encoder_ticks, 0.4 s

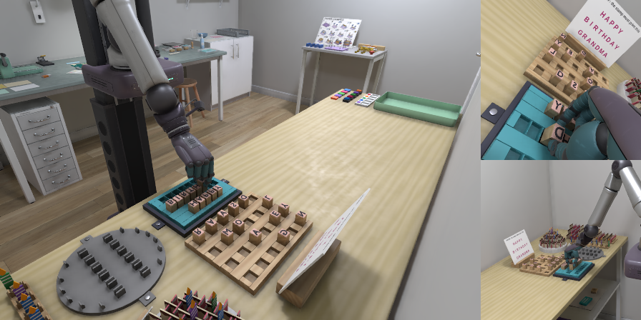R joints 41 53 24 112 2 -15 -34, 533 -115 55, 1 0 -100, 100 1 1, 6, tips 15 33 124, 16 62 125, 7 45 63, -10 43 56, -22 42 51. Torso joints 751. Camera 1024 -537 503, -55 66 -51, 76 65 2
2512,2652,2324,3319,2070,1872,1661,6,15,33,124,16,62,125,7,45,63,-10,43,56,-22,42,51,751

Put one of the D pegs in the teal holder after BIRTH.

2515,2691,2325,3306,2072,1849,1641,0,21,70,104,23,26,105,7,45,63,-11,44,55,-21,41,51,751
